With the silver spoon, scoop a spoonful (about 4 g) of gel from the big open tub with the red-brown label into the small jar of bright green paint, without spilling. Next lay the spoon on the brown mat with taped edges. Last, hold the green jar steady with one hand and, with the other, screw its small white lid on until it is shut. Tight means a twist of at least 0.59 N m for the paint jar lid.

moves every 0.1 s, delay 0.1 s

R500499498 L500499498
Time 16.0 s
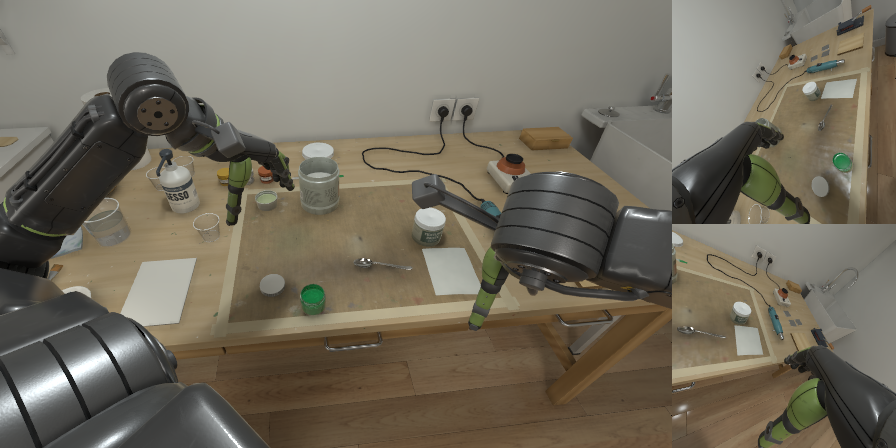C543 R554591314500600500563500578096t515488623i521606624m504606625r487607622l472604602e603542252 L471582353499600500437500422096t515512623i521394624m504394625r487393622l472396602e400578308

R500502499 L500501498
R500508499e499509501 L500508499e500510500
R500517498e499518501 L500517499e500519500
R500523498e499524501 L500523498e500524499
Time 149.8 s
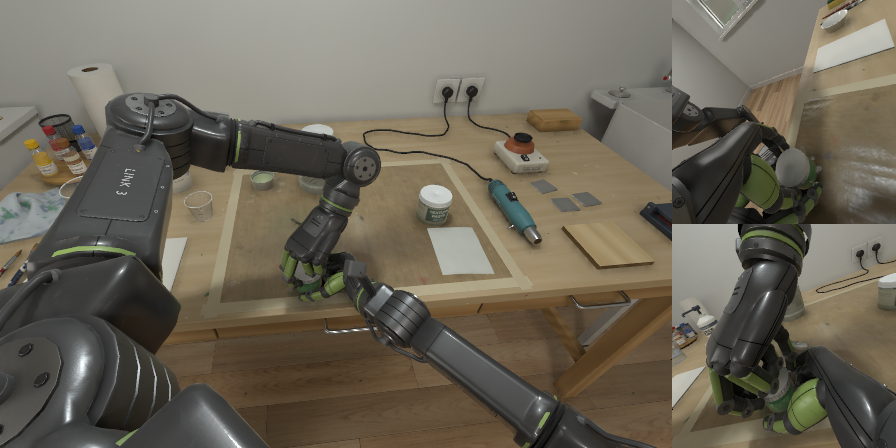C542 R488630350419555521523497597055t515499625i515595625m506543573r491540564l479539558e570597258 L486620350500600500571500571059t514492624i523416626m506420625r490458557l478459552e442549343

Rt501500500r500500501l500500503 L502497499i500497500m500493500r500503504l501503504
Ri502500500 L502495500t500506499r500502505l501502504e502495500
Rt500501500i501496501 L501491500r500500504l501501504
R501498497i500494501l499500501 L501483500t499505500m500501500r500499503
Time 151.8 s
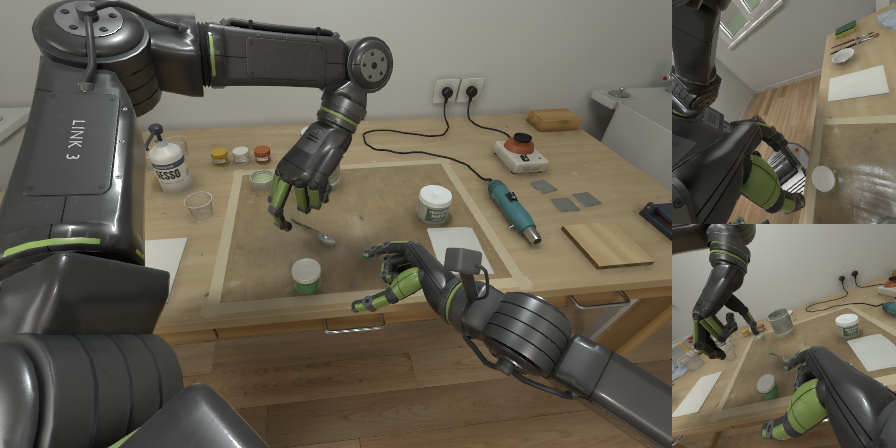C542 R511599327418554520522497597057t515498624i515595625m506543574r490540566l478539560e601584243 L486583351500600499571500571071t515496625i523410626m506410625r490460566l479461559e441525337

hold
hold
hold
hold
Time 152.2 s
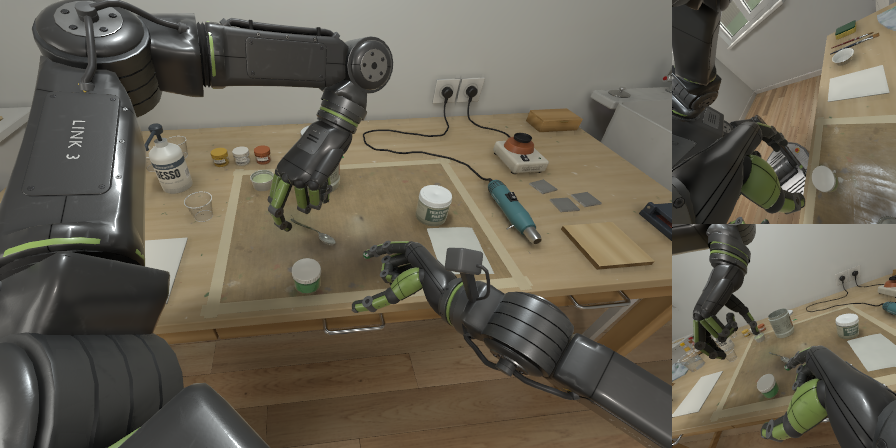C542 R511599327418554520522497597057t515498624i515595625m506543574r490540566l478539560e601584243 L486583351500600499571500571071t515496625i523410626m506410625r490460566l479461559e441525337

hold
hold
hold
hold
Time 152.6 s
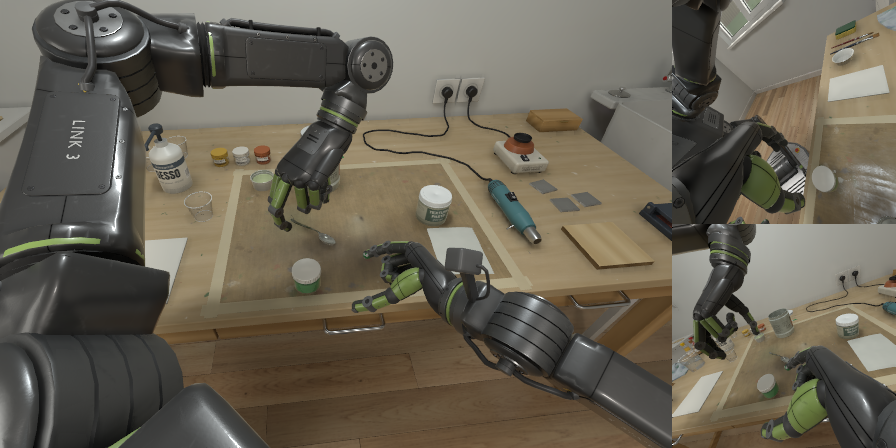C542 R511599327418554520522497597057t515498624i515595625m506543574r490540566l478539560e601584243 L486583351500600499571500571071t515496625i523410626m506410625r490460566l479461559e441525337

hold
hold
hold
hold
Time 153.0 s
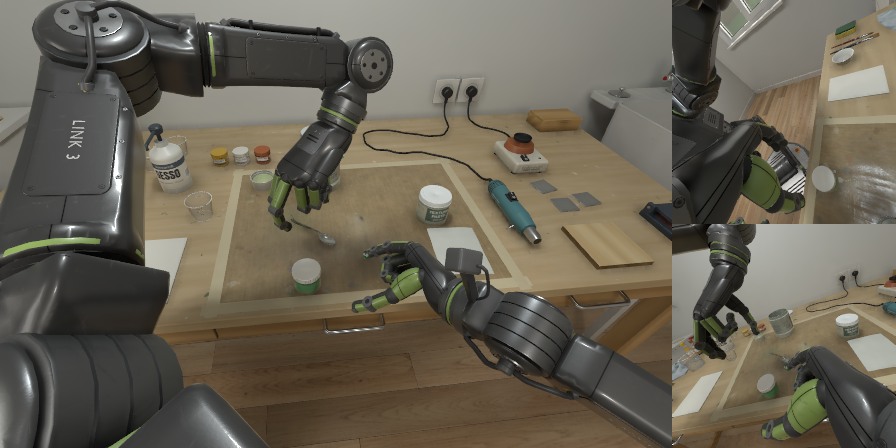C542 R511599327418554520522497597057t515498624i515595625m506543574r490540566l478539560e601584243 L486583351500600499571500571071t515496625i523410626m506410625r490460566l479461559e441525337

hold
hold
hold
hold
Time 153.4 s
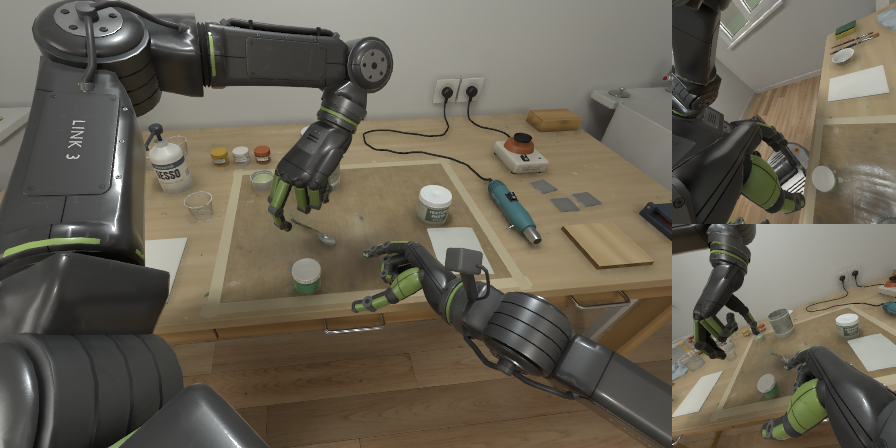C542 R511599327418554520522497597057t515498624i515595625m506543574r490540566l478539560e601584243 L486583351500600499571500571071t515496625i523410626m506410625r490460566l479461559e441525337

hold
hold
hold
hold
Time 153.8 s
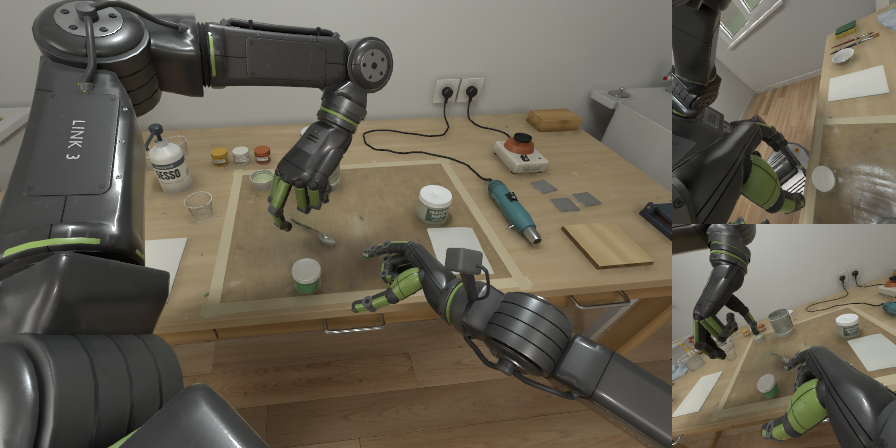C542 R511599327418554520522497597057t515498624i515595625m506543574r490540566l478539560e601584243 L486583351500600499571500571071t515496625i523410626m506410625r490460566l479461559e441525337

hold
hold
hold
hold
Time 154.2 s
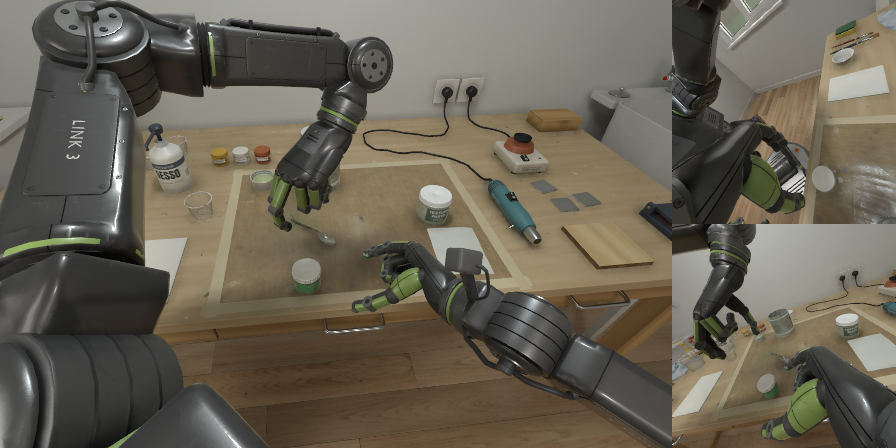C542 R511599327418554520522497597057t515498624i515595625m506543574r490540566l478539560e601584243 L486583351500600499571500571071t515496625i523410626m506410625r490460566l479461559e441525337

hold
hold
hold
hold
